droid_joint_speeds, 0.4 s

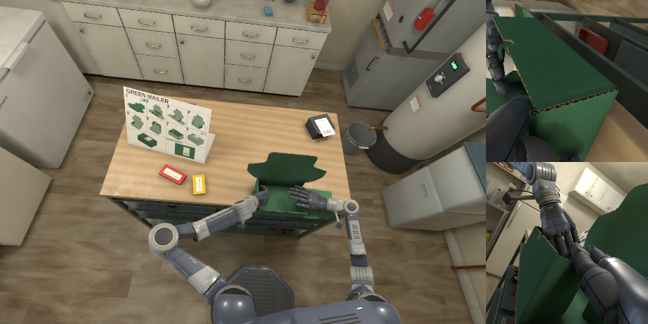R joints 48 40 -55 77 106 -77 -66, 496 -94 891, 0 64 -77, 26 74 62, 28, tips 50 105 74, 27 143 97, 4 154 102, -17 145 97, -40 123 85. L joints 49 93 -104 107 63 -33 -35, 536 115 915, 71 15 -69, -1 98 21, 14, tips 15 -37 124, 21 -68 125, 3 -64 125, -13 -59 122, -28 -57 109. Torso joints 522. Base. Camera 158 255 1972, 45 -6 -89, 5 -99 9

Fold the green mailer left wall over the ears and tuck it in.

[0.00, 0.00, 0.00, 0.00, 0.00, 0.00, 0.00, 0.70, 0.000, 0.000, 0.000, 0.000, 0.000, 0.000, 0.000, 0.000, 0.000, 0.000, 0.000, 0.000, 0.000, 0.000, 0.000, 0.00, 0.00, 0.00, 0.00, 0.00, 0.00, 0.00, 1.00, 0.011, -0.072, -0.037, -0.004, 0.041, -0.013, 0.002, 0.027, -0.010, 0.002, 0.011, -0.006, 0.000, -0.003, 0.000, 0.000, 0.000, 0.000, 0.000]
